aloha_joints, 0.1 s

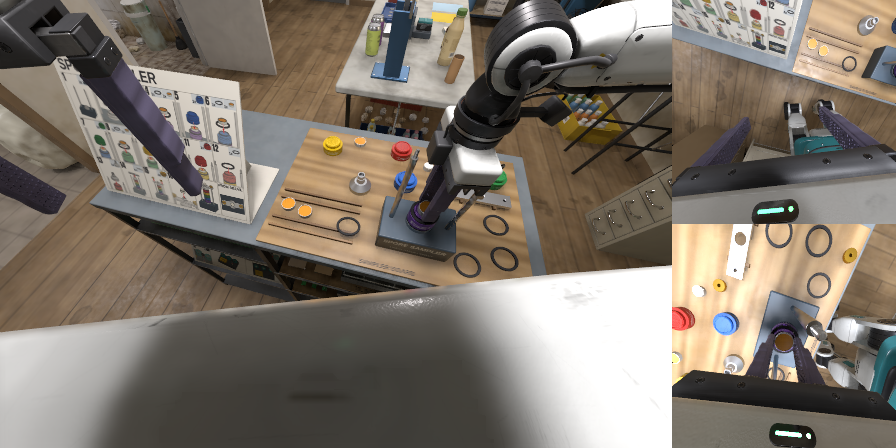R joints 113 53 -111 125 -80 80 -11, 363 -211 125, -1 0 -100, -98 19 0, 35. L joints 150 49 -114 123 -46 92 -110, 301 197 307, 0 0 -100, 7 -100 0, 128. Torso joints 375. Base. Head -6 60. Camera 136 -7 487, 49 -5 -87, -10 -99 0
[2.618, 0.857, -1.986, 2.139, -0.809, 1.604, -1.926, 1.00, 1.976, 0.927, -1.946, 2.182, -1.395, 1.404, -0.188, 0.27, 0.375, 0.000, 0.000, 0.000, -0.101, 1.051]

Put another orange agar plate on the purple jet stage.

[2.617, 0.857, -1.986, 2.139, -0.809, 1.604, -1.926, 1.00, 1.975, 0.928, -1.946, 2.182, -1.397, 1.403, -0.188, 0.36, 0.375, 0.000, 0.000, 0.000, -0.101, 1.050]
